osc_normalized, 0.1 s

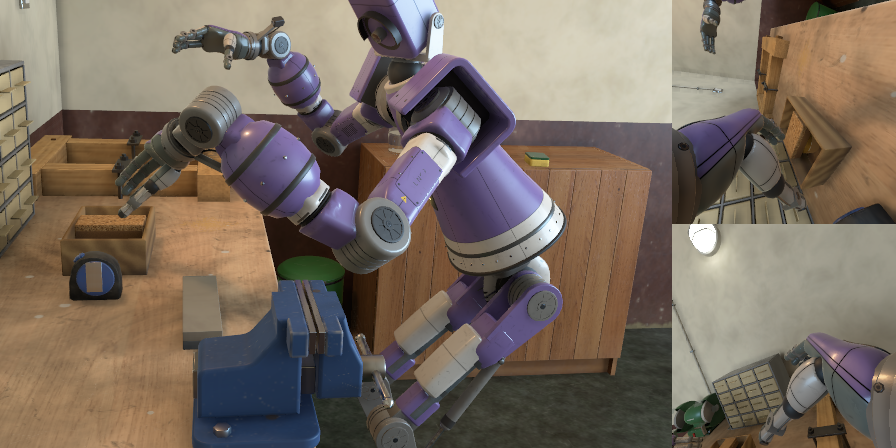R 500 -240 312, 37 86 -35, 89 -22 41, 96, tips 15 -12 123, 21 106 124, 4 106 125, -13 107 122. L 608 293 121, 70 0 -72, 1 100 0, 86, tips 15 4 124, 21 -97 125, 4 -97 125, -13 -98 122. Camera 484 1456 438, -16 -94 -29, -99 16 5

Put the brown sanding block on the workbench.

[0.000, 0.000, 0.000, 0.000, 0.000, 0.000, -1.00, 0.000, 0.000, 0.000, 0.000, 0.000, 0.000, 0.000, 0.000, 0.000, 0.000, 0.000, 0.000, -0.005, -0.126, -0.013, 0.001, 0.012, 0.001, -0.79, 0.000, 0.000, 0.000, 0.000, 0.000, 0.000, 0.000, 0.000, 0.000, 0.000, 0.000, 0.000]
